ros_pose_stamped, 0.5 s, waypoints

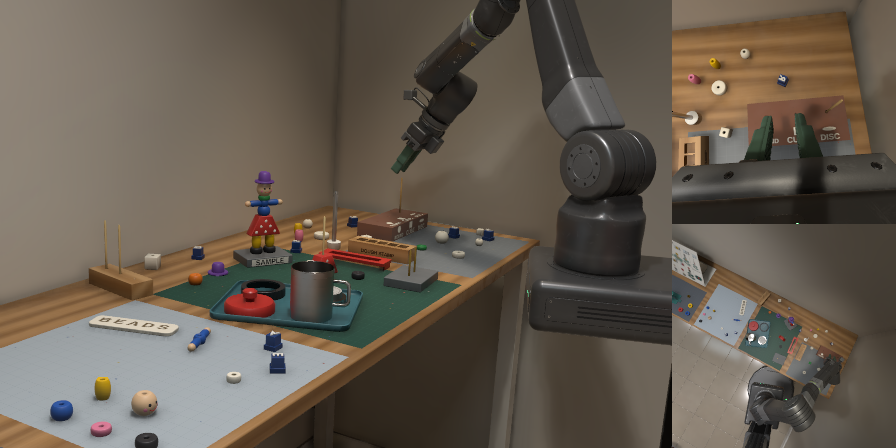R 468 -432 163, 53 -18 -83, -32 -95 0, 25. Base. Camera 233 1434 458, 20 -95 -23, -98 -21 4
pose: {position: {x: 0.4684, y: -0.4323, z: 0.1627}, orientation: {x: 0.943, y: -0.156, z: 0.290, w: 0.047}}
gripper: {position: 0.0247}
base: {forward: 0.0000, left: 0.0000, turn_left: 0.000}

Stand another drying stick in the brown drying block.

pose: {position: {x: 0.4687, y: -0.4324, z: 0.1627}, orientation: {x: 0.943, y: -0.156, z: 0.289, w: 0.047}}
base: {forward: 0.0082, left: 0.1325, turn_left: 0.000}
